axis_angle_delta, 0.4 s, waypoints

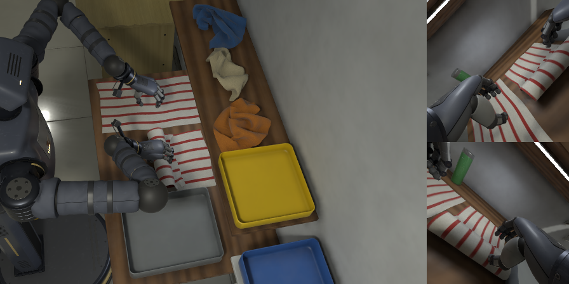R 477 18 968, 28 1 -96, 96 9 28, 45, tips 15 17 125, 21 77 125, 4 77 125, -13 77 122, -28 80 109. L 477 242 993, 10 -2 -100, -96 25 -10, 46, tips 15 -16 124, 21 -77 125, 4 -77 125, -13 -78 121, -27 -80 110. Base. Camera 297 -816 2424, 23 50 -84, 97 -23 12

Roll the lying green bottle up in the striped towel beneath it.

right position: -3.6 2.3 -0.1; rotation: 0.07 -0.92 -0.40 9.4; gripper: 5.7; thumb: 0.1 -0.6 0.0; index: 0.0 0.5 0.0; middle: 0.0 0.6 0.0; ring: 0.0 0.6 0.0; little: 0.0 0.5 0.0
left position: -3.6 4.3 1.4; rotation: -0.27 -0.96 0.01 3.2; gripper: 5.6; thumb: 0.0 0.5 0.0; index: 0.0 -0.5 0.0; middle: 0.0 -0.5 0.0; ring: 0.0 -0.5 0.0; little: 0.0 -0.5 0.0
base: 0.0 0.0 0.0
